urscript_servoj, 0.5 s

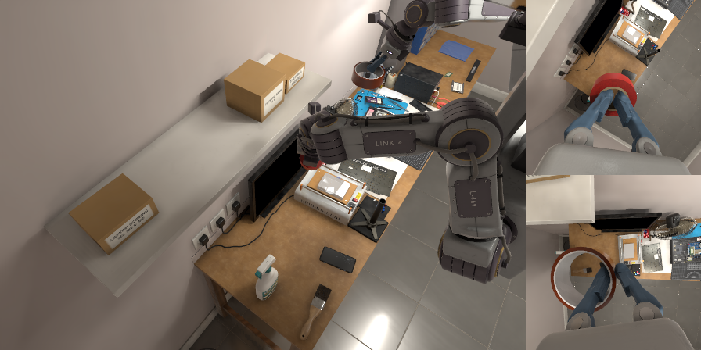R joints 156 25 50 95 60 -38 145, 439 -168 788, 40 11 -91, 24 -97 -1, 6. L joints 158 -8 -21 99 -56 -41 139, 423 168 722, 19 -36 -91, -93 -35 -5, 2. Torso joints 837. Base. Camera 185 678 1366, 37 -48 -79, -80 -60 -1
servoj([2.7193, 0.4426, 0.8680, 1.6649, 1.0483, -0.6561, 2.5363]) # right
rq_move(235) # right
servoj([2.7528, -0.1454, -0.3732, 1.7359, -0.9734, -0.7111, 2.4293]) # left
rq_move(248) # left
set_torso([0.837])
set_base([0.000, 0.000, 0.0000])

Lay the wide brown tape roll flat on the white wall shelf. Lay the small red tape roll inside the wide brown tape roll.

servoj([2.7197, 0.4418, 0.8685, 1.6629, 1.0483, -0.6575, 2.5363]) # right
rq_move(255) # right
servoj([2.7535, -0.1442, -0.3735, 1.7341, -0.9738, -0.7133, 2.4300]) # left
rq_move(239) # left
set_base([0.005, 0.037, 0.0132])
